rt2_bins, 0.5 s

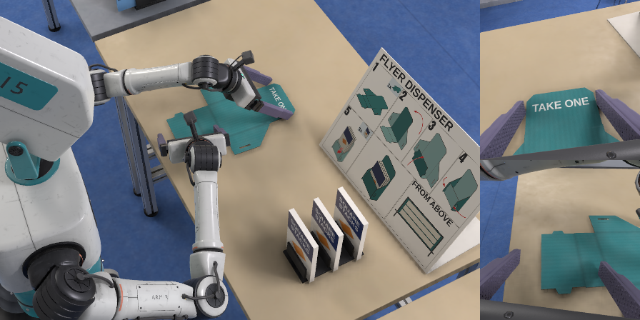R 438 217 27, 11 78 -62, 98 -17 -4, 128. L 690 248 19, 72 1 -69, 1 -100 0, 115. Base. Camera 99 -971 1573, 22 55 -80, 92 -39 -1

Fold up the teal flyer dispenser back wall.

0 128 128 118 128 128 128 0 126 128 141 128 117 128 30 128 128 128
